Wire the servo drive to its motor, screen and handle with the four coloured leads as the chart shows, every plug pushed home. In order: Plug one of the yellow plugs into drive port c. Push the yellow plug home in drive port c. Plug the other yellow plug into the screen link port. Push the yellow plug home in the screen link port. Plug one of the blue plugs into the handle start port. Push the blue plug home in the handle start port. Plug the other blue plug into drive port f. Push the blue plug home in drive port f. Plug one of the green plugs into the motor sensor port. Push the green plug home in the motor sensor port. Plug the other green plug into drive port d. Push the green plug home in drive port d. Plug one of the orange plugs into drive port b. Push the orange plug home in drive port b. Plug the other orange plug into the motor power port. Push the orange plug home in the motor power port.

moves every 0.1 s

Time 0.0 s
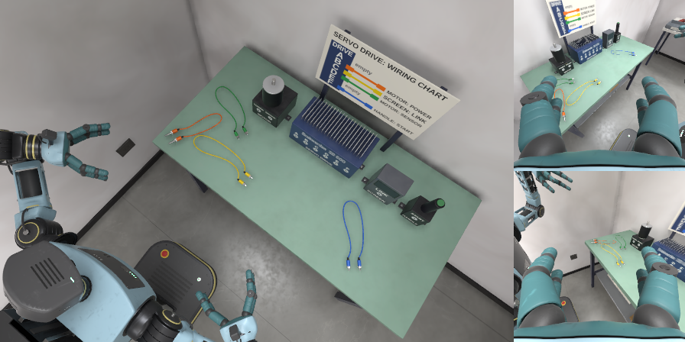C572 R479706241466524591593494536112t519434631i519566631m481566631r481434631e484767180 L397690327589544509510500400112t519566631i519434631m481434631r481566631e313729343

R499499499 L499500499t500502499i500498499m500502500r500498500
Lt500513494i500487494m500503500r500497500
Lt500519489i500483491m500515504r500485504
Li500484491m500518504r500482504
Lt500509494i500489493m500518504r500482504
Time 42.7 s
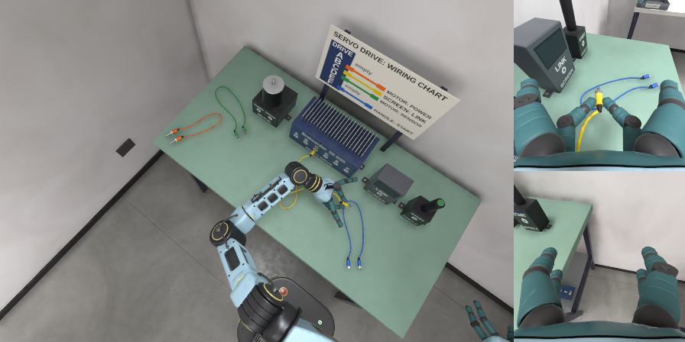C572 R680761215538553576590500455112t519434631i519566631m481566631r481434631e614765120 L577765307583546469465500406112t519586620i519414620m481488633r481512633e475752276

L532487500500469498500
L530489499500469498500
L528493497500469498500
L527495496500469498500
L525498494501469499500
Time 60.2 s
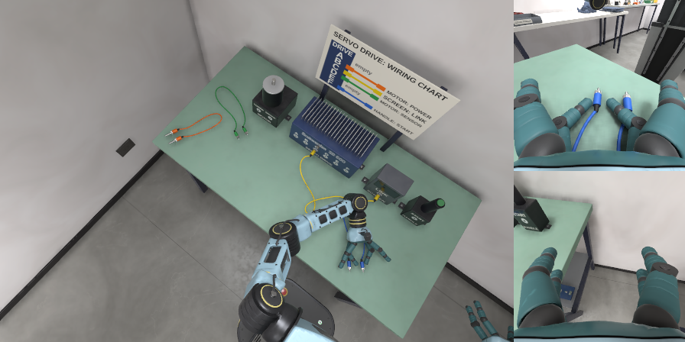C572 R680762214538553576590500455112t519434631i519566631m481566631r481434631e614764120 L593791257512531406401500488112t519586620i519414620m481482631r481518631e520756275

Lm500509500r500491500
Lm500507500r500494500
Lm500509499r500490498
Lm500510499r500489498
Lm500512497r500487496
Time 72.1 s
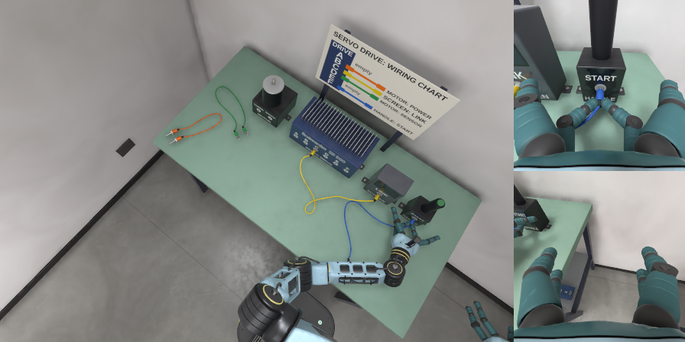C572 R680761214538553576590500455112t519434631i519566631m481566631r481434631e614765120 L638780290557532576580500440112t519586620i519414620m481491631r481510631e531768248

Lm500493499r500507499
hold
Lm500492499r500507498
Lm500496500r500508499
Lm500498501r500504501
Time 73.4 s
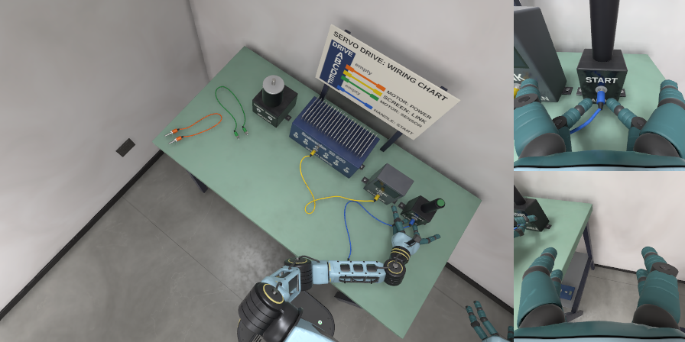C572 R680762214538553576590500455112t519434631i519566631m481566631r481434631e614765120 L639780291557532576580500440112t519586620i519414620m481482631r481518631e531768248

L494488495495502504500
L489476490490506507500
L480467485488514510500e484504511
L473467482489522510500e472505519
L467473482493529507500e458505527
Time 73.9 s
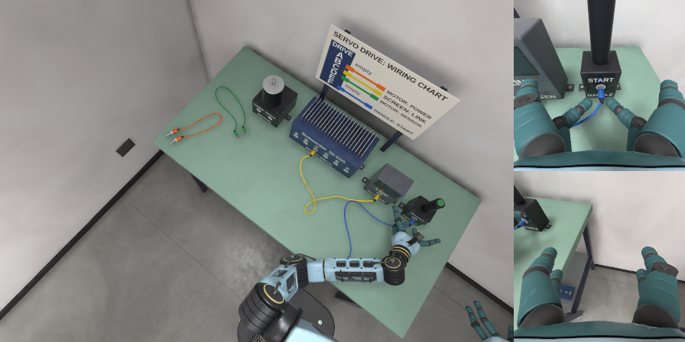C572 R680762214538553576590500456112t519434631i519566631m481566631r481434631e614765120 L634772286562545565572500431112t519586620i519414620m481482631r481518631e526769251

L464479483496534504500
L463483484498536502500
L462485485499537502500
L463485484499537502500
L463486484500537502500
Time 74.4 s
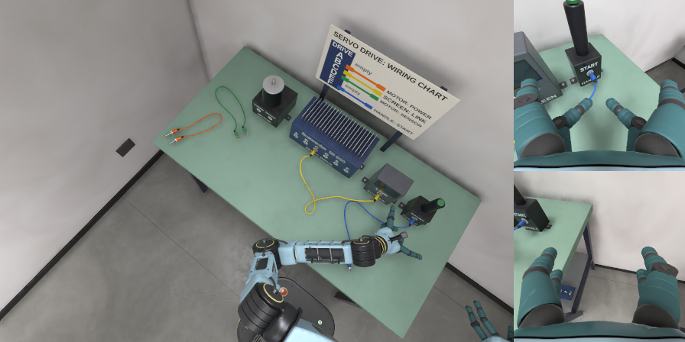C572 R680761214538553576590500456112t519434631i519566631m481566631r481434631e614764120 L620765279582551527531500405112t519586620i519414620m481482631r481518631e504768265

L464487485500537501500
L465490486499537501500
L466492487499537501500
L468494488499537501500
L469497488500537501500
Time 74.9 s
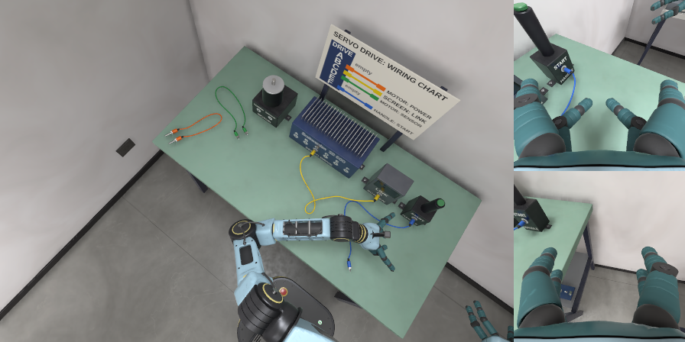C572 R680761214538553576590500456112t519434631i519566631m481566631r481434631e614764120 L606762272583553483480500402112t519586620i519414620m481482631r481518631e487756278

L471500489499537500500
L472503489499538500500
L474505489499538500500
L476508489500538500500
L477511490500537500500
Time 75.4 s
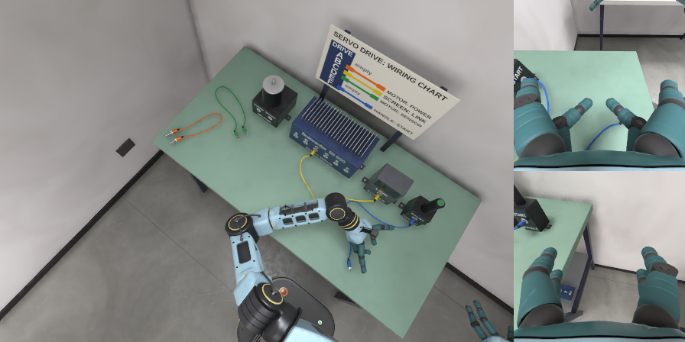C572 R680761214538553576590500455112t519434631i519566631m481566631r481434631e614764120 L594763267563554444433500425112t519586620i519414620m481482631r481518631e487751281

L477513490500537500500
L478514490499537500500
L478516490499537500500
L479521490497536499500
L482532490492532498500
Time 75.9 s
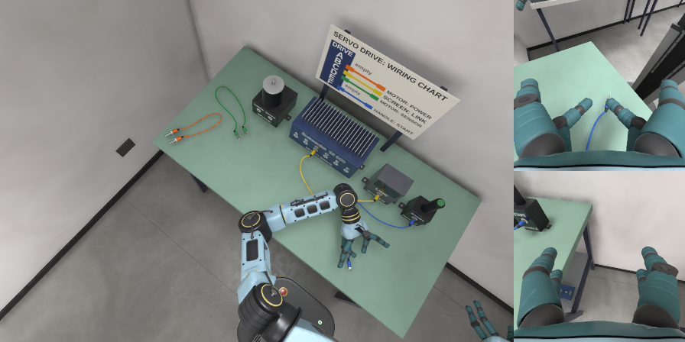C572 R680761214538553576590500455112t519434631i519566631m481566631r481434631e614764120 L584769263527552419405500468112t519586620i519414620m481482631r481518631e498752283

L486543490486525497500
L491547491482516497500
L495543493483508498500
L497529495488503499500
hold
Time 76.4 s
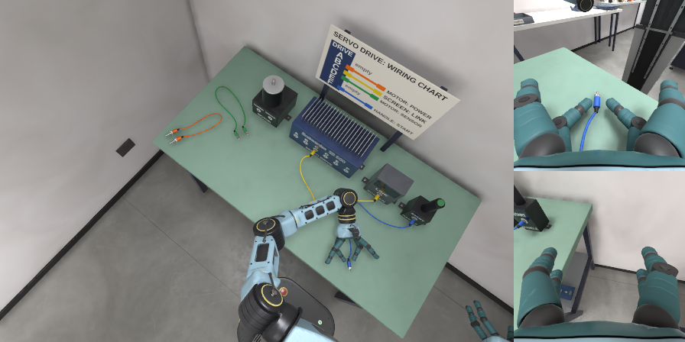C572 R680762214538553576590500455112t519434631i519566631m481566631r481434631e614764120 L581786260508532406400500491112t519586620i519414620m481482631r481518631e508757278

hold
hold
hold
L500500500500499500500
L501501498500497500500
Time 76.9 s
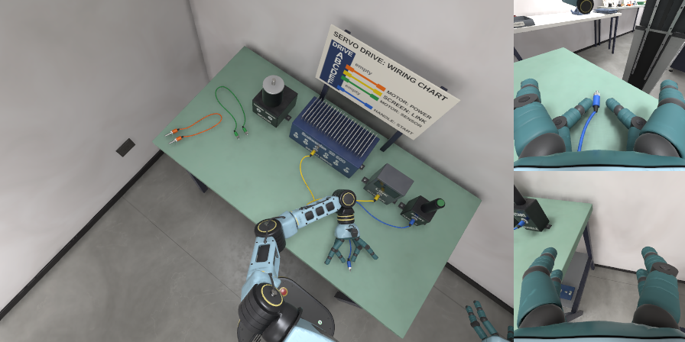C572 R680762214538553576590500455112t519434631i519566631m481566631r481434631e614764120 L581787259509530405400500491112t519586620i519414620m481482631r481518631e508757277

L501502497500496500500
L502503495501495500500
L502504495501494500500
L502504495501494500500
L501505496500495500500
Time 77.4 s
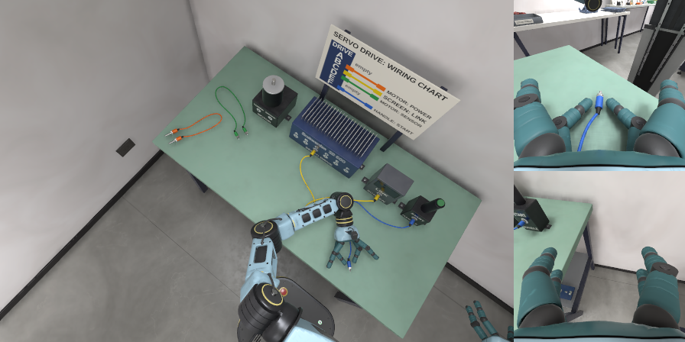C572 R680762214538553576590500455112t519434631i519566631m481566631r481434631e614764120 L582788258516531406401500483112t519586620i519414620m481482631r481518631e505759276

L500505497
L500505498
L500505499
L499504500
L499504500
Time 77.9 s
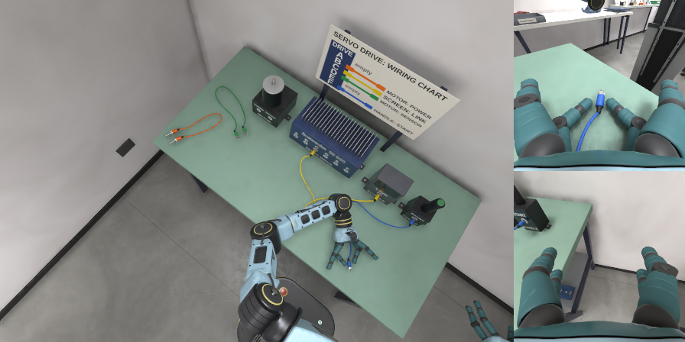C572 R680762214538553576590500455112t519434631i519566631m481566631r481434631e614764120 L582790257517531406402500482112t519586620i519414620m481482631r481518631e505760275

L499503500
L499504499
hold
L499500500m500500501
Lr500501500
